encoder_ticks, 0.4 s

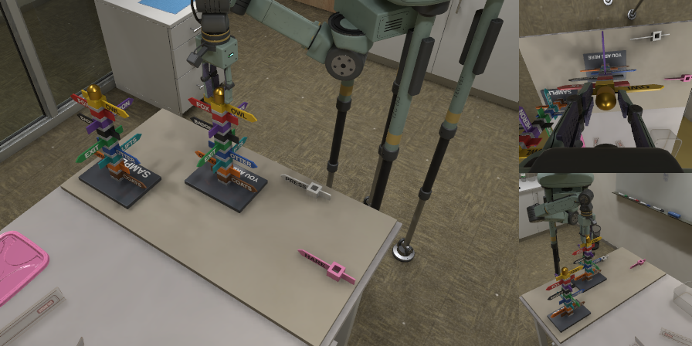R joints 44 112 -62 98 118 -112 -140, 649 80 1094, 0 0 -100, -43 90 0, 41. Torso joints 619. Base. Camera 969 994 1802, -29 -63 -72, -91 42 0
2545,3321,1342,3162,3388,769,453,41,619,0,0,2048

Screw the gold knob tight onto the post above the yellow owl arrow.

2539,3311,1350,3162,3380,760,373,24,619,0,0,2048
